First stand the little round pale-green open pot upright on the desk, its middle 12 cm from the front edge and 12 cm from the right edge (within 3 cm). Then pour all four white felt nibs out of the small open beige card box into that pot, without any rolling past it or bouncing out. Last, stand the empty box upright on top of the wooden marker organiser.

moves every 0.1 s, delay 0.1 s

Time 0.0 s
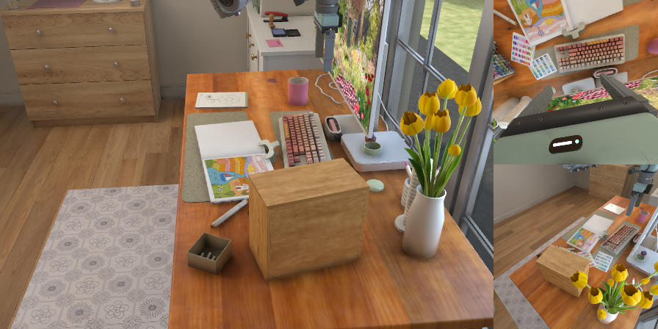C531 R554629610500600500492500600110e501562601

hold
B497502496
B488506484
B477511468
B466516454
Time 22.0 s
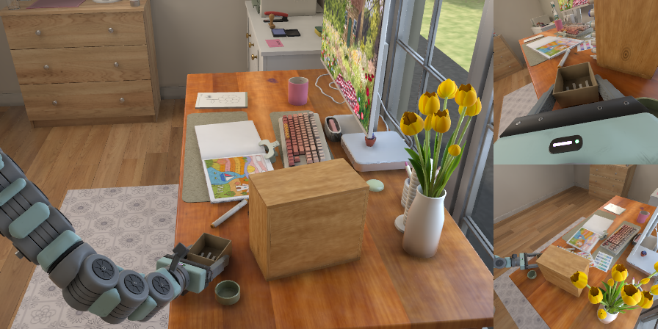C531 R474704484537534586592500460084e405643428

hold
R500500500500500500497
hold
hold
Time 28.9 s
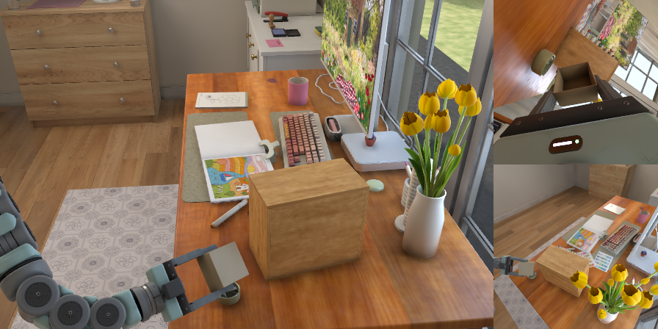C531 R485684452582504557463429559079e384652434

R506471496517505521500
R505471500520506522500
R503472504521508521500
R503474506521509520500
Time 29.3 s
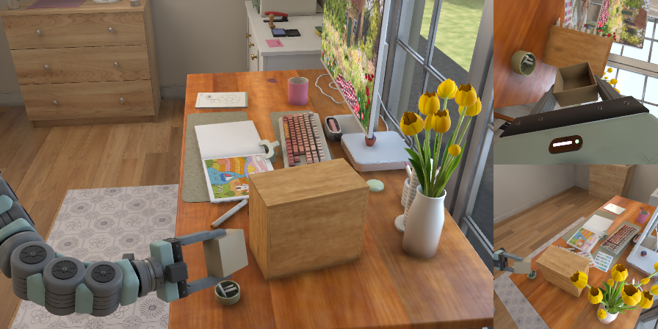C531 R487671450582518554492409542079e382648440

R502477509521510520500
R503476508521511520500
R502476508521511520500e511482523
R502476508522511520500e516479522
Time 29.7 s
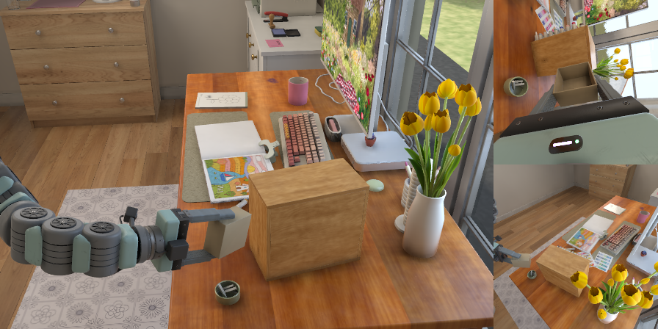C531 R488659453583530548529405508079e384640452

R503477508522510520500
R502477507521510520500
R502476508520510520500
R503476510521510520500
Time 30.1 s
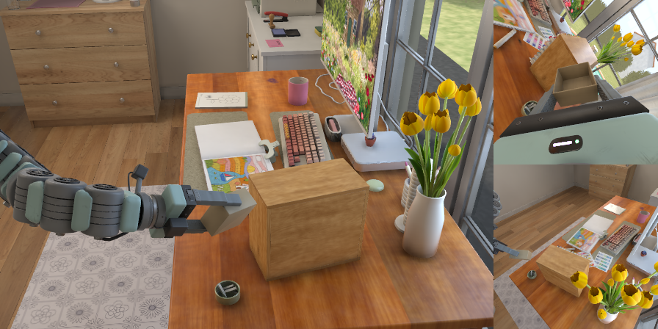C531 R489651456580539546553418478079e389633458

R507477512522510520500
R513481516522510519500
R523483521522511516500
R531487526522512514500
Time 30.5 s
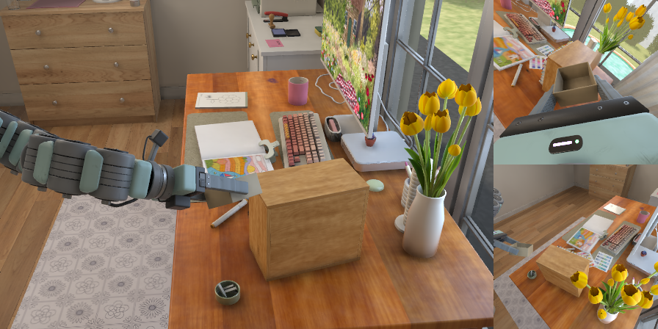C531 R492641461574548547567448447079e400621464

R539494530520511509500
R544500531517509505500
R545503530514509502500e516501509
R545504529513509501500e513506506
